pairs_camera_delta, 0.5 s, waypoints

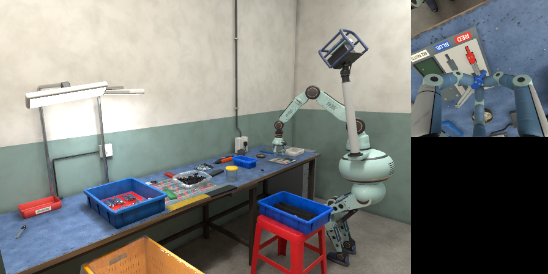R 591 149 2188, -1 98 19, -99 -4 13, 15, tips 0 -20 132, 13 8 132, -11 6 132. Base. Camera 622, -3 -98 -18

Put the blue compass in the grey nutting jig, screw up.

position x=+35 y=+6 z=+9 rotation rx=-0.1 ry=-30.1 rz=-6.6 grip=-15 thumb thumb_x=+0 thumb_y=+4 thumb_z=-2 index index_x=-3 index_y=-4 index_z=-2 middle middle_x=+2 middle_y=-3 middle_z=-1 | base forward=+0 left=+0 turn_left=+0.0
